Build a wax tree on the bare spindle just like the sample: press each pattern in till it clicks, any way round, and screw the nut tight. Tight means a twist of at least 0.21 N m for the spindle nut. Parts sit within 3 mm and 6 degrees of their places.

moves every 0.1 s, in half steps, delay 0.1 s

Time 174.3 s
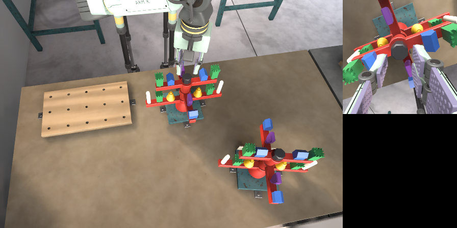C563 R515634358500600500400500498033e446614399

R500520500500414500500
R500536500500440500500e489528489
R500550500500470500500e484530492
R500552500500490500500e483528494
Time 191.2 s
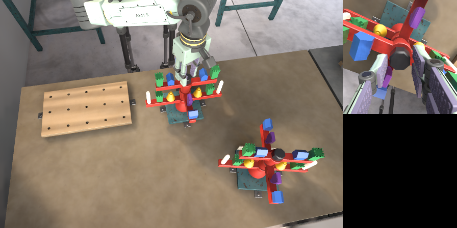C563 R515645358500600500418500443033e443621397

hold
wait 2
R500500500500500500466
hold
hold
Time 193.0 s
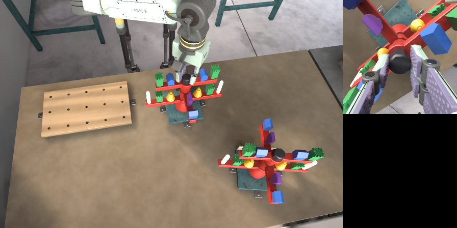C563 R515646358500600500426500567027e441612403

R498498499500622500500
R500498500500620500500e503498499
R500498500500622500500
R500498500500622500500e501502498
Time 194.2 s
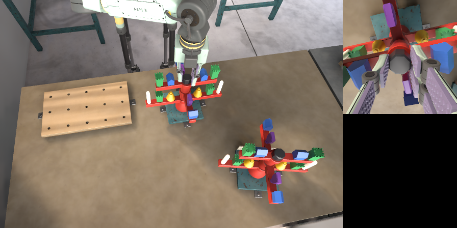C563 R515646358500600500596500474027e441611403

R500498500500622500500e499504497
R500498500500618500500
R500498500500620500500e501498503
R500498500500608500500
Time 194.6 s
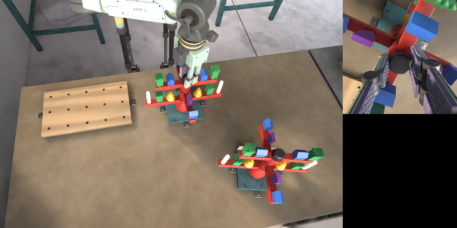C563 R515646358500600500539500408027e441611403

R500498500500590500500
R500498500500560500500
R500498500500528500500
hold
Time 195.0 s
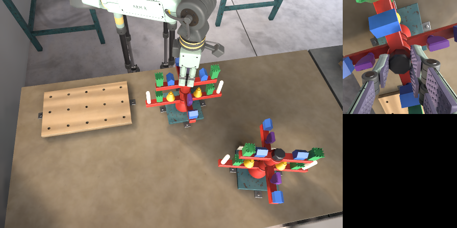C563 R515646358500600500485500401027e441609405

hold
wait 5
R500496500500500500510
R500496500500500500506
hold
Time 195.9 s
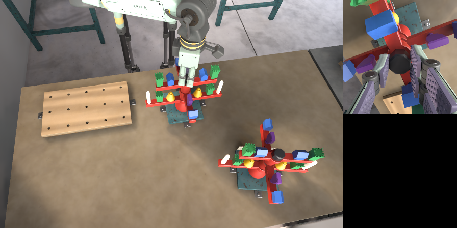C563 R515646358500600500482500402030e441608405

hold
R500484500
R500454500
R500440500500486500500
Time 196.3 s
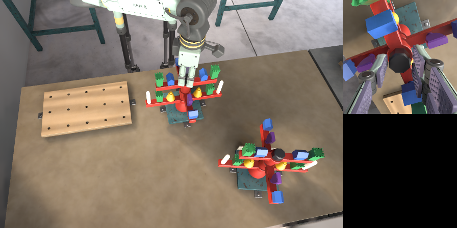C563 R515643358500600500482500402033e443607405

R500450500500460500500e518488498
R500470500500430500500e512504492
R500488500499404502500e507522481
R500500500499388502500e505532476
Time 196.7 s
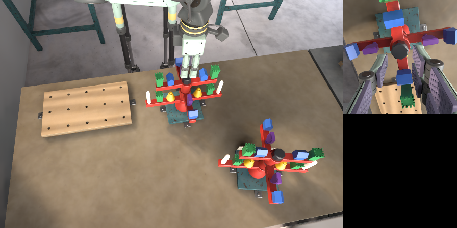C563 R515633358500600500520500402033e445608404

R501502498500384500500
R500500500500384500500e505530481
R500500500500382500500e504514489
R500500500499382502500e503504497
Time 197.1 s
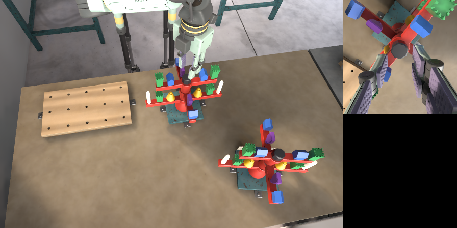C563 R515634358500600500588499452033e446614400

R500500500499382502500e503500499
R500500500500380500500e500500500
R500500500500380500500e500498500
R500500500500382500500e500498500
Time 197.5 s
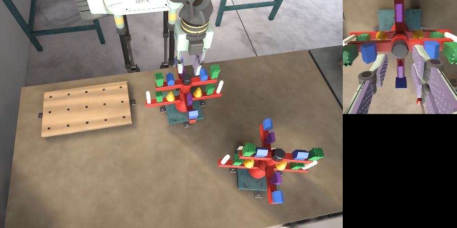C563 R515634358500600500593500536033e446614400

R500500500500382500500e502498501
R500500500500382500500e500500500
R500500500500380500500e500500500
R500500500500382500500e500500500
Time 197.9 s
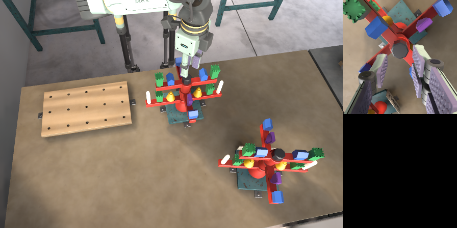C563 R515634358500600500532500595033e446614400

R500502500500380500500e500500500
R500512500500398500500e497508497
R500530500500424500500e490522492
R500548500500456500500
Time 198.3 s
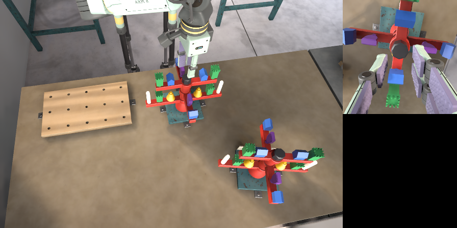C563 R515635358500600500454500589033e445616399

R500556500500482500500
R500546500
R500522500
R500504500
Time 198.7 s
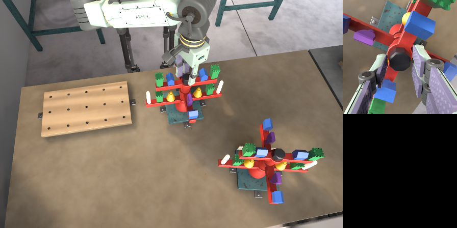C563 R515645358500600500443500582033e443622397

hold
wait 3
R500502500
hold
hold
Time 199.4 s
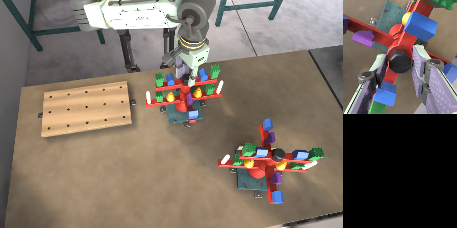C563 R515646358500600500443500582033e443622397

hold
R500500500500500500466
hold
hold
hold
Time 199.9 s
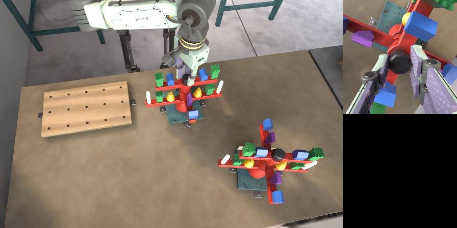C563 R515646358500600500443500582028e443622397

hold
hold
R500500500500518500500
R500500500500552500500e496480511
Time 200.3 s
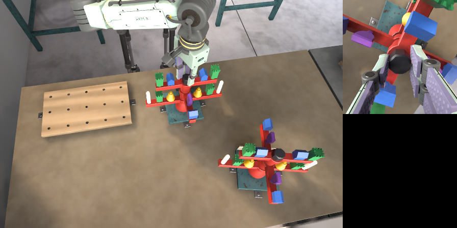C563 R515646358500600500447500585027e443622397

R500500500499584502500
R500500500499604502500e495468518
R500500500500618500500
R500500500500620500500e498464523
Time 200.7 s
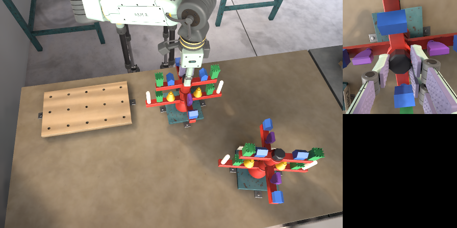C563 R515646358500600500518500598027e441615401

R500500500500620500500e500474517
R500500500500620500500e499488508
R498500499500622500500e499496502
R498500499500620500500e499496502
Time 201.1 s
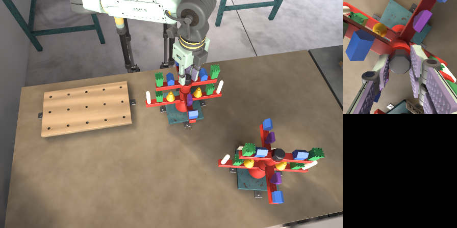C563 R515646358500600500587500549027e441612403

R500500500500622500500e501502498
R500500500500622500500e500498500
R500500500500620500500e501504496
R498500499500620500500
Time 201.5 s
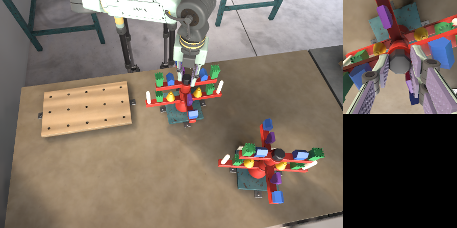C563 R515646358500600500593500462027e441612403

R498500499500606500500e501502498
R498500499500578500500
R500500500500556500500
R498500499500546500500
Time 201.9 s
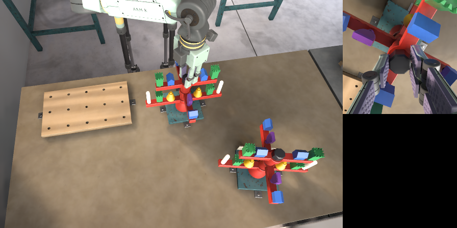C563 R515646358500600500553500416027e441611403

R498500499500532500500
R498500499500516500500
R498500499500508500500e501504496
Re502508494
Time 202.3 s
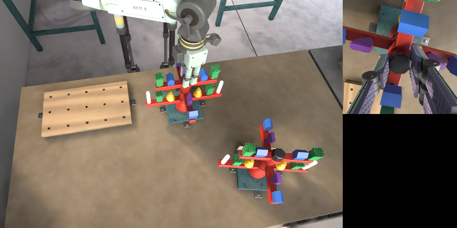C563 R515646358500600500541500409027e441611404

R498500499500504500500
hold
hold
hold
R498500499500502500510
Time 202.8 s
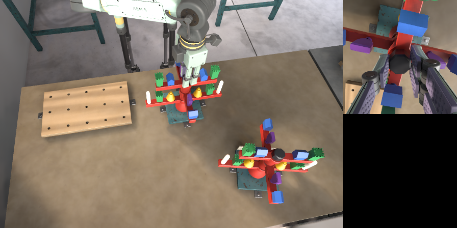C563 R515646358500600500539500408027e441611403

R498500499500502500506
hold
hold
R502486501
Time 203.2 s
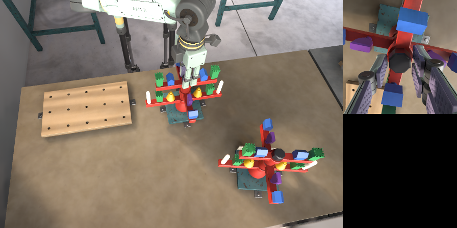C563 R514646358500600500539500408033e441611404

R502464501
R502446501
R500444500
R500456500
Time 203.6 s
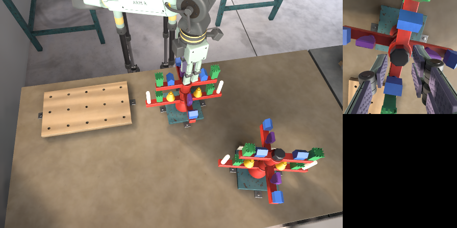C563 R515638358500600500539500408033e444608404

hold
hold
hold
R500500500
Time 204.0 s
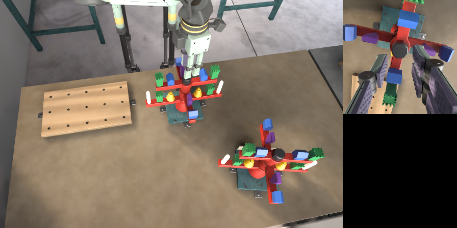C563 R515634358500600500539500408033e445607405

R497500503500500500540
R485500518500500500540
R467500536500500500540
R447498561500500500540
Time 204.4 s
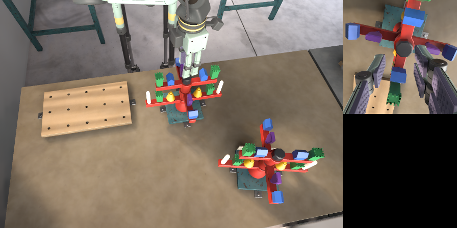C563 R511634362500600500539500408047e441607407

R432498581502500501540
R424500591502500501540e412502561
R426500587502500501540e418504563
R441500570502500501540
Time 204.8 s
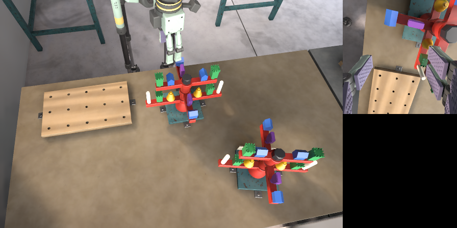C563 R496634380500600499539499408082e423608419

R457500550502500501538
R477500527
hold
R499500502
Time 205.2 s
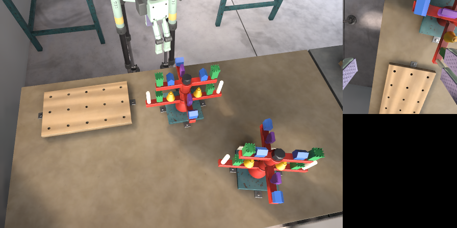C563 R491633387500600499539499408117e417609424

R500500500
hold
hold
hold
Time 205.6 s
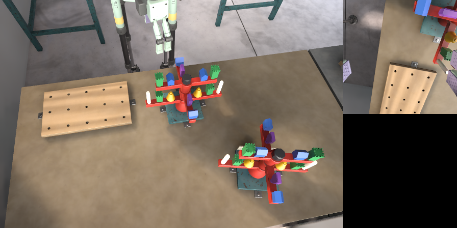C563 R490633387500600500539500408120e417609424

hold
hold
hold
hold
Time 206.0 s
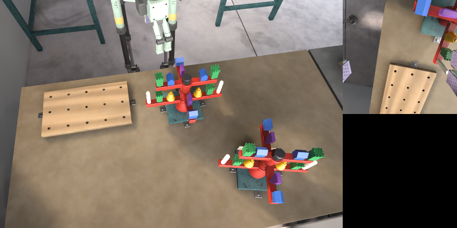C563 R490633387500600500539500408120e417609424

done
